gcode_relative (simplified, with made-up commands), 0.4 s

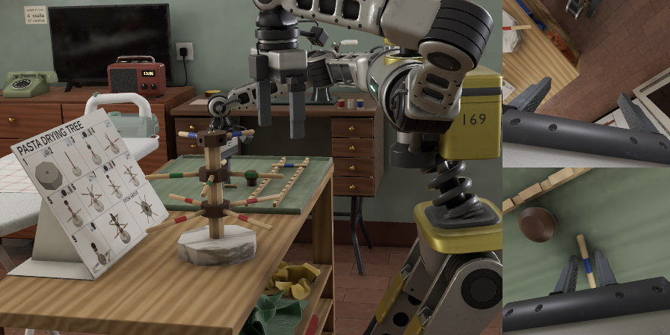R 456 -493 819, 0 0 -100, 36 93 0, 29. L 300 345 1135, 0 0 -100, -42 91 0, 110. Base. Camera 301 1658 1391, 4 -97 -24, -100 -3 -4

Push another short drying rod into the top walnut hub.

T1 G91 G1 X0.0 Y0.1 Z-0.4 A0.0 B0.0 C0.0 S0.0
